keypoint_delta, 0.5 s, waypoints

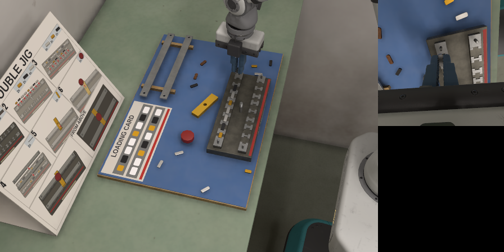R 99 914 940, 0 100 1, 91 0 -41, 7. Camera 991, -2 77 63, 100 3 0

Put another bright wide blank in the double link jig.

R500522487503499494493499505
